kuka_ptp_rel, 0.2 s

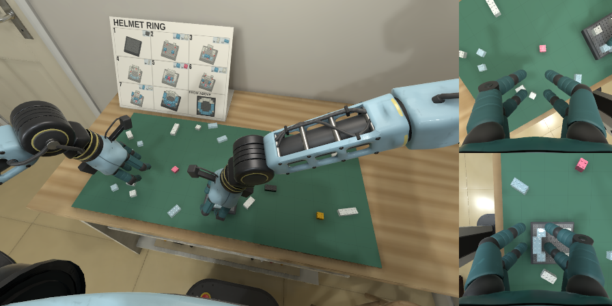R joints 105 10 -119 113 87 -39 103, 333 94 858, 2 38 -93, 100 -1 2, 28, tips 19 -22 131, 19 22 131, -19 22 131, -19 -22 131. L joints -42 71 38 141 -105 75 -84, 367 296 909, 32 -20 -93, -53 -85 0, 27, tips 19 22 131, 19 -21 131, -19 -21 131, -19 21 131. Torso joints 664. Base. Head 10 53. Camera 125 15 1355, 59 10 -80, 17 -98 0

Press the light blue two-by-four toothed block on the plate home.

R: PTP_REL {A1 0.40, A2 -0.27, A3 0.23, A4 1.87, A5 -1.33, A6 -0.15, A7 2.77}
R: GRIP(27.6)
L: GRIP(27.3)
